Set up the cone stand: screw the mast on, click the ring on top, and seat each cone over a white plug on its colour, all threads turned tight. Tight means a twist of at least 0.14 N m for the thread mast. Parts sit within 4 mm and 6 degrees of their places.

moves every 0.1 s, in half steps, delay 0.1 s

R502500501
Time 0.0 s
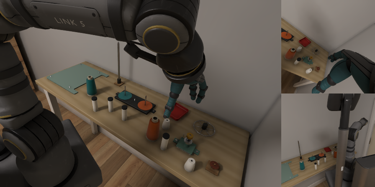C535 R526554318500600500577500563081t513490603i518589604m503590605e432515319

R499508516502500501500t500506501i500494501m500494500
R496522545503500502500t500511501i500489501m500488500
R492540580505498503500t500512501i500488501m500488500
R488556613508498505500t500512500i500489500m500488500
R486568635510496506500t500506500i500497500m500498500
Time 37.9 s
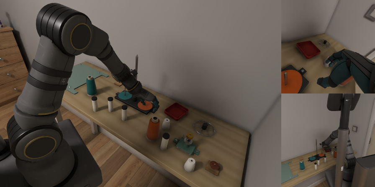C535 R520618393516595525589496455046t512510604i518569605m503568605e461523337

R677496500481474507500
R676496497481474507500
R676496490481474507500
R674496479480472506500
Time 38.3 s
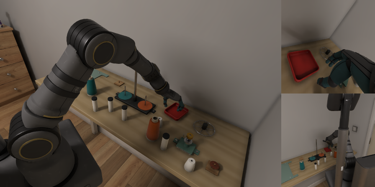C535 R546618393509598516595497469046t512510604i518569605m503568605e474530338

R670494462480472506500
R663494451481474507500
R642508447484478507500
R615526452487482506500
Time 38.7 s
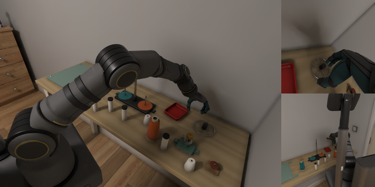C535 R572617387503600506599498483046t512510604i518569605m503568605e488542337

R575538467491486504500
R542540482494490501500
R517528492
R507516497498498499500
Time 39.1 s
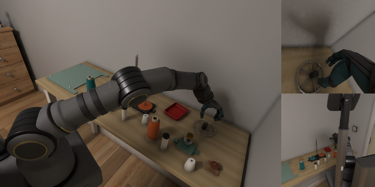C535 R585622382500600501600500491046t512510604i518569605m503568605e496556336

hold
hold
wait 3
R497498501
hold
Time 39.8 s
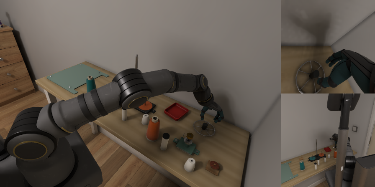C535 R585623381501600500600499491046t512510604i518569605m503568605e497557336

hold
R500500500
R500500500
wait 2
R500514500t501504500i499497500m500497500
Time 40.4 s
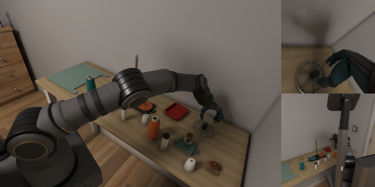C535 R585623382501600500600499491046t512510604i518569605m503568605e496557336

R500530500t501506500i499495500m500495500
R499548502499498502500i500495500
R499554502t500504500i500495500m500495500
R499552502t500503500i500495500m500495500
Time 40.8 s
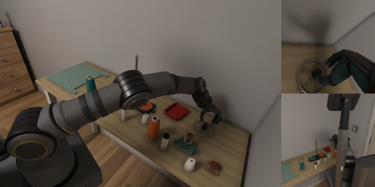C535 R585628382500600500600500491036t513515604i518564605m503564605e497559337

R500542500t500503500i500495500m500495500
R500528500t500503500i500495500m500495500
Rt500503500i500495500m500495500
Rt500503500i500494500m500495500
